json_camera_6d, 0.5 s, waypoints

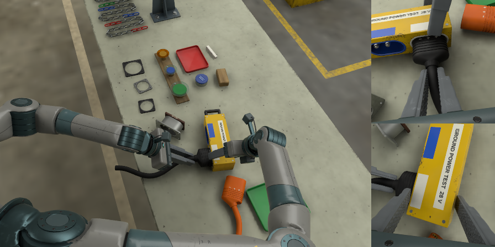R 131 111 1091, -39 24 89, 92 -1 40, 82. L 14 127 1109, 68 31 66, 13 84 -53, 17. Camera 1032, 2 -53 -84
{"right": {"position": [0.131, 0.111, 1.091], "rotation": [-0.103, -0.971, 0.213, 0.916, -0.010, 0.400], "gripper": 0.082}, "left": {"position": [0.014, 0.127, 1.109], "rotation": [0.719, -0.445, -0.534, 0.128, 0.840, -0.527], "gripper": 0.017}}

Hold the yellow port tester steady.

{"right": {"position": [0.126, 0.111, 1.095], "rotation": [-0.118, -0.973, 0.199, 0.900, -0.020, 0.436], "gripper": 0.072}, "left": {"position": [0.021, 0.127, 1.112], "rotation": [0.707, -0.452, -0.544, 0.128, 0.838, -0.531], "gripper": 0.000}}
